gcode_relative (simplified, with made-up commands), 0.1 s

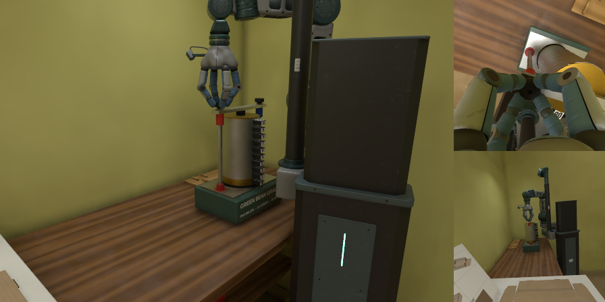R -66 396 372, 0 0 -100, 74 -67 0, 24, tips 0 -21 157, 22 0 157, 0 22 157, -21 0 157. Base. Camera -922 -41 478, 87 42 -26, 43 -90 0

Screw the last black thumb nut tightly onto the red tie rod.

G91 G1 X-0.3 Y0.2 Z0.0 A0.0 B0.0 C0.5 S9.0
M100 (thumb) 0.0 -3.7 2.3
M100 (index) 5.3 0.0 3.5
M100 (middle) 0.0 4.8 3.0
M100 (ring) -4.8 0.0 3.1
